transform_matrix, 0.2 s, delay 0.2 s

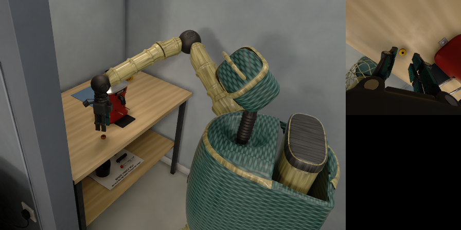R 708 -184 87, 0 -1 -100, 20 -98 1, 40. Base. Camera 58 810 991, 24 -79 -57, -93 -35 10
matrix: 0.980 0.201 -0.001 0.708 0.201 -0.980 -0.006 -0.184 -0.002 0.006 -1.000 0.087; gripper: 0.040
base: 0.000 0.000 0.000

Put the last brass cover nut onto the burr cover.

matrix: 0.918 0.397 -0.004 0.706 0.397 -0.918 0.001 -0.182 -0.003 -0.003 -1.000 0.063
